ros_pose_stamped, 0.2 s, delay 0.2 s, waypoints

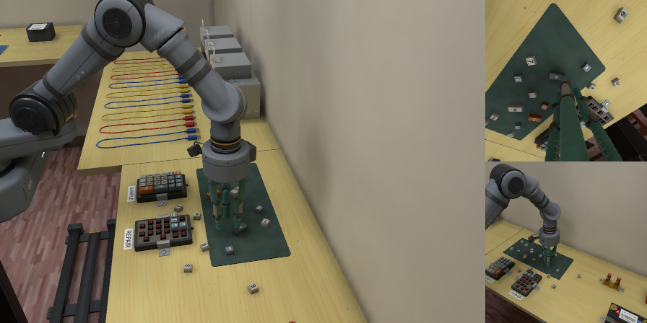R 577 -85 42, -1 0 -100, -4 -100 0, 31. Base. Camera 486 -831 687, 14 83 -54, 98 -17 -1
pose: {position: {x: 0.5770, y: -0.0852, z: 0.0424}, orientation: {x: -1.000, y: 0.019, z: 0.005, w: 0.000}}
gripper: {position: 0.0310}
base: {forward: 0.0000, left: 0.0000, turn_left: 0.000}

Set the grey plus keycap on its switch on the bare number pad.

pose: {position: {x: 0.5987, y: -0.0891, z: 0.0344}, orientation: {x: -1.000, y: -0.031, z: -0.001, w: 0.001}}
base: {forward: 0.0000, left: -0.0006, turn_left: 0.000}
